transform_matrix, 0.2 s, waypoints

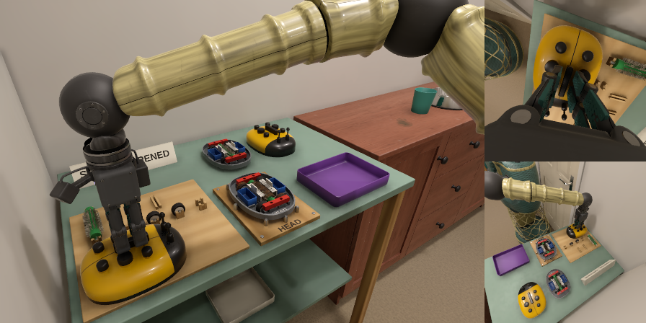R 750 53 885, 0 1 -100, 98 -22 0, 23. Camera 336 172 1244, 63 -60 -49, -69 -72 -1
matrix: 0.221 0.975 0.004 0.750 0.975 -0.221 0.011 0.053 0.012 0.002 -1.000 0.885; gripper: 0.023

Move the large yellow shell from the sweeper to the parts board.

matrix: 0.231 0.973 0.003 0.750 0.973 -0.231 0.005 0.053 0.006 0.002 -1.000 0.884
